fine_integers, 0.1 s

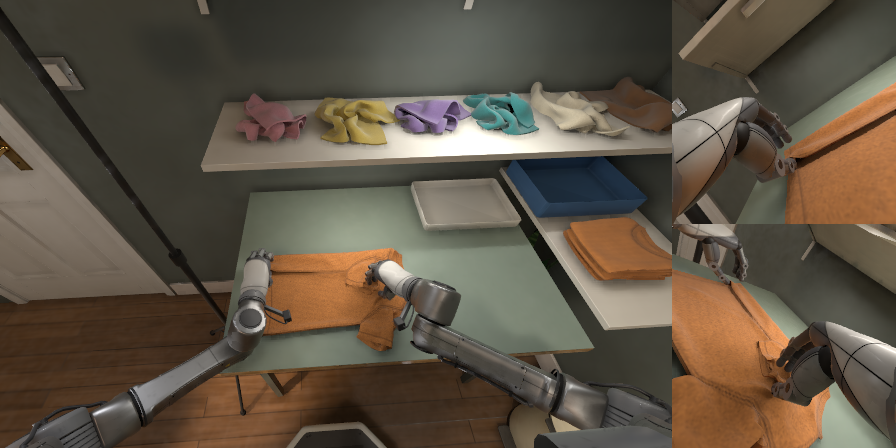R 520 -144 832, 23 14 -96, 83 48 27, 26, tips 15 29 134, 25 71 135, 7 72 135, -11 72 131. L 602 167 837, 64 1 -77, -77 -2 -64, 25, tips 15 -30 134, 25 -71 135, 7 -71 135, -11 -71 131. Base. Camera 131 -5 1574, 65 -4 -76, -6 -100 0
51986,-14367,83240,14938,25837,3592,2621,1503,2930,13444,2467,7142,13500,663,7200,13540,-1115,7196,13128,60232,16716,83683,-18367,18013,-6575,2454,1522,-3015,13393,2521,-7086,13526,661,-7091,13542,-1113,-7108,13114,0,0,0

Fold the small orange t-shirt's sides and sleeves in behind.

51987,-14379,83353,14959,25815,3586,2672,1527,2894,13415,2483,7200,13544,665,7255,13576,-1110,7140,13171,60132,16716,83785,-18363,18013,-6581,2396,1492,-3040,13386,2528,-7058,13526,660,-7083,13545,-1109,-7034,13168,-2,0,0
